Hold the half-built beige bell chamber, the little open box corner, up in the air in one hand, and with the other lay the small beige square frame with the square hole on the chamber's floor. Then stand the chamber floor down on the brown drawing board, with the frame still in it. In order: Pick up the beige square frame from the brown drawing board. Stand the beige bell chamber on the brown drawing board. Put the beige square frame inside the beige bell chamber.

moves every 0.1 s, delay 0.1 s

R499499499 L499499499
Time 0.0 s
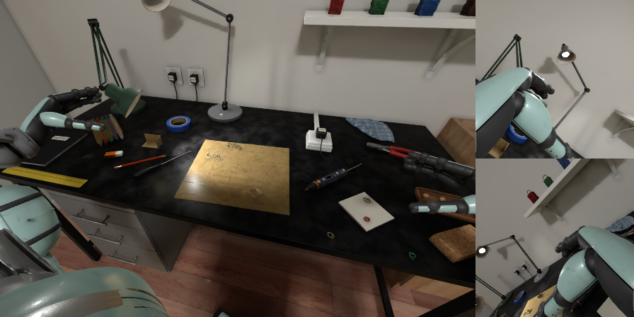C540 R580567313413515546544482588096t515488623i521606624m504606625r487607622e583619213 L420552360589512544538535414096t515512623i521394624m504394625r487393622e418618276

L499499499m500502500
Li498500500m500519499r500511501
Li496500500m500544485r500542494
Li495500500m502555462r502563467
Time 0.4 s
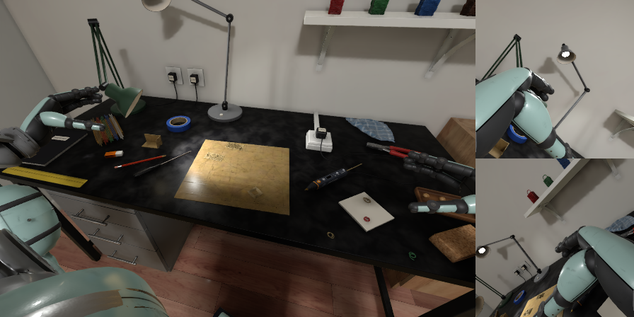C540 R580567314413515546544482588096t515488623i521606624m504606625r487607622e583619213 L420552360589513544538535414096t515512623i520394624m504407625r487401622e418618276

Lm502540456r503550448
Li498500500r503523456
Lr501504479
Lm500501494r500500492
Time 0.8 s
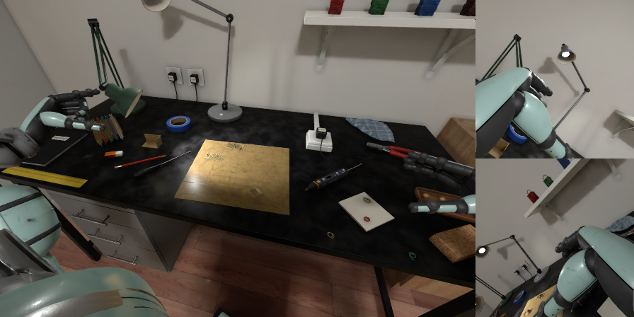C540 R580567314413515546544482588096t515488623i521606624m504606625r487607622e583619213 L420552360589513544538535414071t515512623i516395624m506456580r490460572e418618276

Lm500500495
Rm500498500
Ri498500500m500481499r500489501
Ri496500500m500456485r500458494
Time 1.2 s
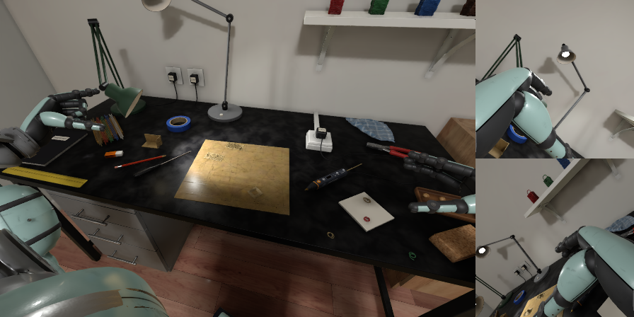C540 R580567314413515546544482588096t515488623i521606624m504605625r487606622e583619213 L420552360589512544538535414072t515512623i515394624m506457574r490460567e418618276

Ri495500500m502445462r502437467
Rm502460456r503450448
Ri498500500r502478458
Rr501496480
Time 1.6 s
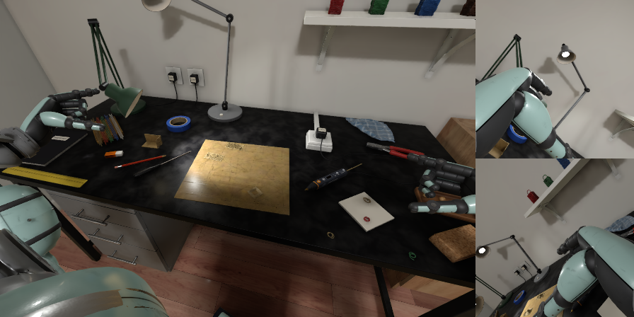C540 R580567314413515546544482588072t515488623i516604624m506545585r490540580e583619213 L420552360589512544538535414072t515512623i515394624m506457574r490460567e418618276

Rm500499494r500499493
Ri499500500m500500495r500501494
R499500499t500503501i500496501r500501496 L499500499501500501500t500496501i500503501
R498500500500499499500t500507501i500493501 L499502500502501502500t500493502i500507502
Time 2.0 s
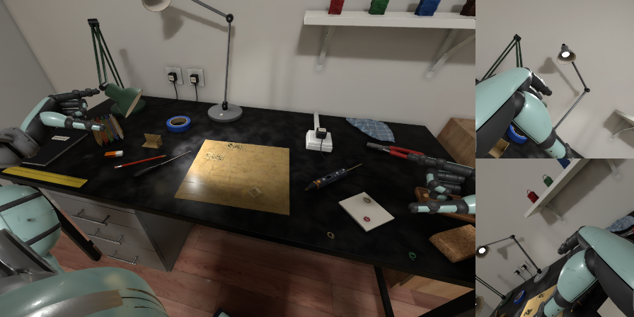C540 R580567314413515546544482588072t515488623i515605624m506544575r490540567e583619213 L420552360589513544538535414072t515512623i515395624m506457574r490460567e418618276

R495501502500498497500t500510501i500491501 L499504501504502505500t500491501i500509501
R492502504500498495500t500511500i500490500 L499506502506503508500t500490500i500510500
R489504506500497493500t500509499i500490496 L499508503507504511500t500489500i500510500
R486506507500496492500t500509494i500490491 L499510504509504513500t500490500i500510500
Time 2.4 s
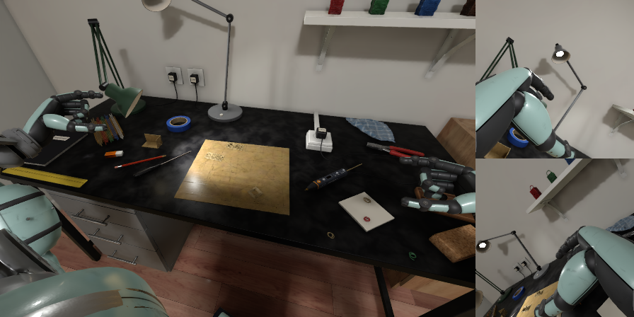C540 R577568315412520544540480589053t515500624i515592625m506544574r490540566e584618214 L420555361589518542531545416054t515500625i516407625m506457574r490460567e417618276

R484507509500495490500t500510488i500491487 L499511504510504514500t500490500i500510500
R483507510500495489500t501511484i501491486 L500511504510505515500t500489500i500511500
R482507511499495489500t501510488i501491491 L499510504510505515500t500489500i500511500
R481508511499495489500t500509493i501490496e503493518 L499510504510505514500t500490500i500511500
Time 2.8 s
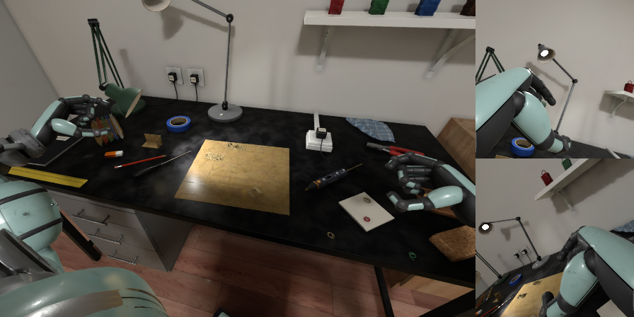C540 R571572319413532537530475592032t516514610i516578609m506544574r490540566e586617217 L420560363587530540514561422034t515488625i516420625m506457574r490460567e416617278

R481508510500494489500t500510498i501490500e502493519 L499511504510505514500t500491500i500511500
R482508510500494489500t501510499i501489500e503493519 L500511504510505514500t500491500i500505500
R482508511500495489500t501509500i500495500 L500511504510504515500t500492500i499505500
R481507511500495488500t501506500i501496500 L500511504510504515500t500496500i499504500
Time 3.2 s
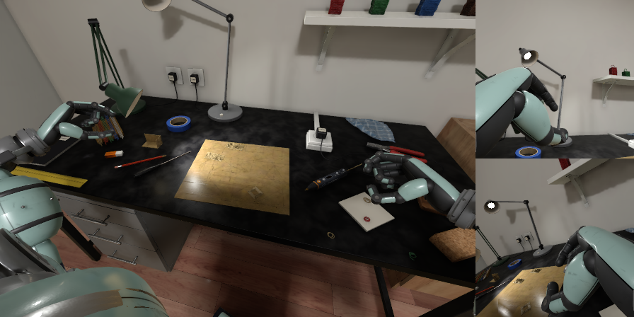C540 R563577324417547530518472594014t517526606i517566608m506543574r490540566e588614223 L420565366582542539495574432018t515476625i516430626m506457574r490460567e414615280

R480508511499495488500t500502500 L500510504510505514500t500499499i500502499
R481508510499495489500t500499498i501493497m500500499r500500499 L500510504510505514500t500491498i501510498m500500499r500499498
R481508510500494489500t500496500i500499500m500500501r500500499 L500511504510505515500t500499500i500501500m500500501r500499500
R481508511500494489500t500501500m500500501r500500501e498491521 L500511504510504515500m500500501
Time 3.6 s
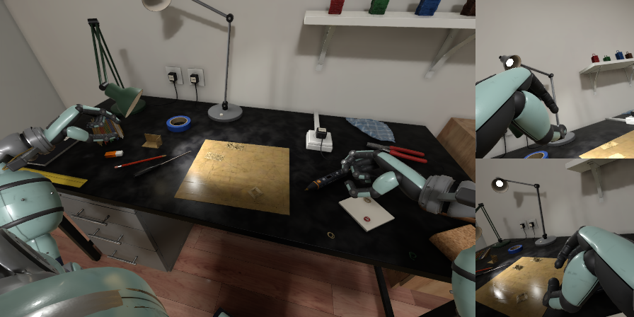C540 R556581329424560523505471595009t517529606i518561607m506543573r490540566e589611229 L420571368574552541474580445008t515470624i516437624m506457573r490460565e412613282

R481508511500495489500t500504499i500498499m501500500r500501500e497491522 L500510504510504514500r500500501
R480507511500495489500t501511496i502490495m500500497r500500497e502488520 L500510505510505514500
R480508510500494489500t500501500i499501500m500501500r500499500e509483518 L500510505510505514500
R481508510500494489500t500498502i499504502m500500501r500499501e508483518 L500510505510505515500
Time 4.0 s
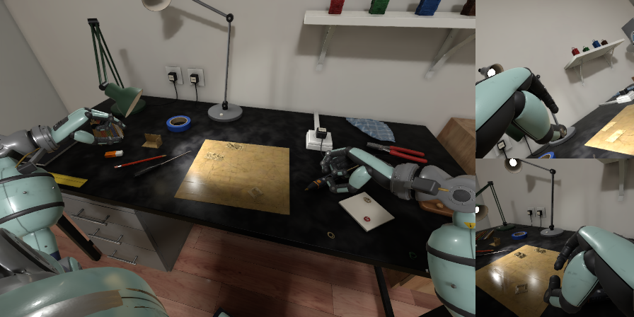C540 R548585334433572517492471595001t518534604i519557605m506543572r490541564e590607236 L420576370565561545454579460012t515472624i515435625m506457575r490459566e409611284

R481508510500495489500m500500502r500500502e506483520 L500511504509505515500
R480508510499495489500e507481521 L500511504509504514500
R480508510499495488500e504481521 L500510505510504514500
R481508510500495488500e501482522 L500510505510505514500
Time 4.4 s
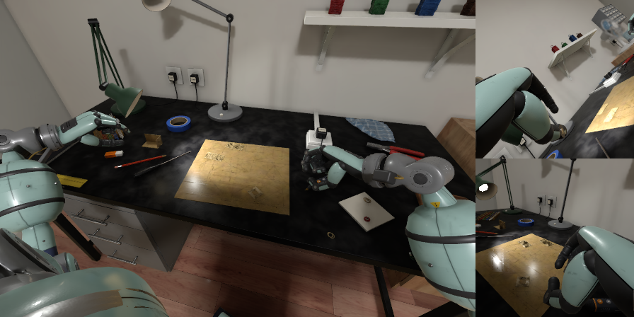C540 R540590338445583510480475595007t517531606i518563608m506543574r490540566e593601243 L420581373555567551435572475012t515472624i515435625m506457575r490459566e407610286

R480508510500494489500e501480522 L500510505510505514500
R480508510500494489500e502478522 L501510505510505515500
R480508511500494489500e501475522 L500509506510504515500
R480509510500495489500e499475523 L500510506510504514500
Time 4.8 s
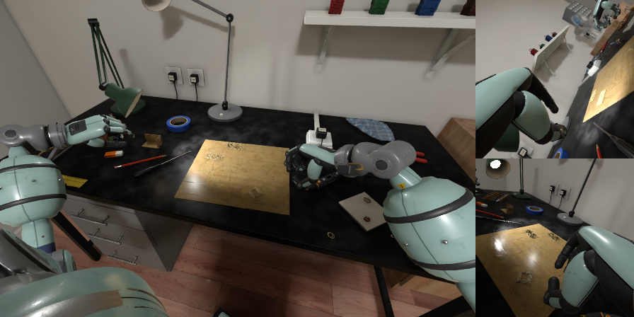C540 R533594343459591506467479592007t517531607i518563608m506543574r490540566e595592251 L420586376544569558420559491012t515472624i515435625m506457575r490459566e405608287

R480508510500495489500e496475523 L500510506510505514500
R480508510500494489500e493476523 L500510507510505514500
R479508510500494489500e491474523 L500508508510505515500
R479509509500495489500e488475523 L500508509510504515500
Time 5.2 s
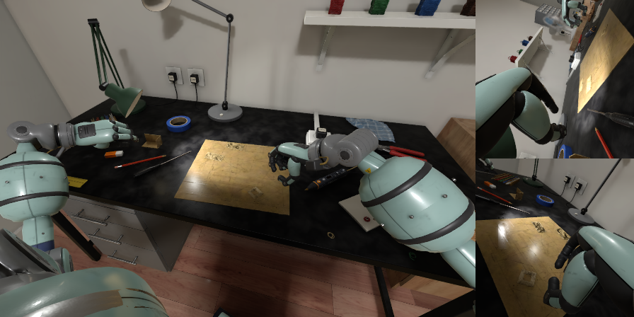C540 R525599348474596502457486589007t517531607i518563608m506543574r490540566e594582260 L420590380534568565409541504012t515472624i515435625m506457575r490459566e404607287

R480508510500495489500e485474523 L500508510510504514500
R480509510500494489500e483475522 L500508510510505514500
R480511509500494490500e481476521 L500508512510505515500
R481513508500495490500e479480518 L501509514510505514500
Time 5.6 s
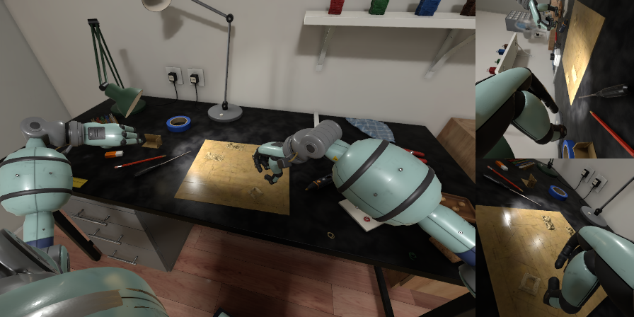C540 R517603353490599501448494585007t517531607i518563608m506543574r490540566e589571270 L419594385524563573403519516012t515472624i515435625m506457575r490459566e402605288

R486514506500497492500e482484514 L502512519509504512500
R491516503500498495500e486493509 L504516525507503509500
R496514501e491501504 L504514524504501506500
R498509499 L503509516
